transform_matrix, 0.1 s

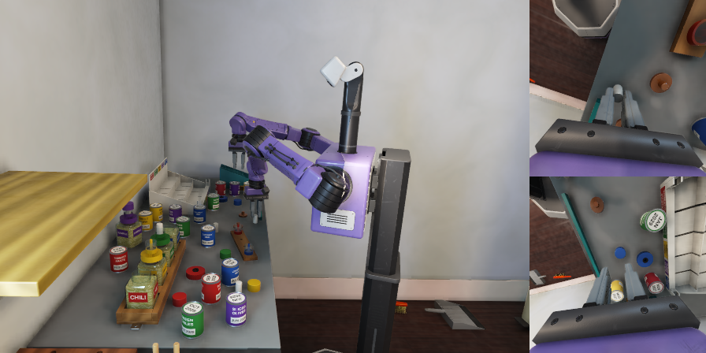R 580 -321 200, 0 0 -100, 96 27 0, 27. L 424 -137 45, 1 0 -100, 83 55 0, 18. Base. Camera -78 1316 627, 30 -92 -26, -95 -32 4
right matrix: -0.270 0.963 -0.004 0.580 0.963 0.270 0.001 -0.321 0.002 -0.003 -1.000 0.200; gripper: 0.027
left matrix: -0.553 0.833 0.006 0.424 0.833 0.553 -0.005 -0.137 -0.007 0.002 -1.000 0.045; gripper: 0.018
base: 0.000 0.000 0.000

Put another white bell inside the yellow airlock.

right matrix: -0.269 0.963 -0.003 0.580 0.963 0.269 0.001 -0.321 0.002 -0.003 -1.000 0.200
left matrix: -0.578 0.816 0.002 0.427 0.816 0.578 -0.002 -0.122 -0.003 0.000 -1.000 0.081; gripper: 0.014
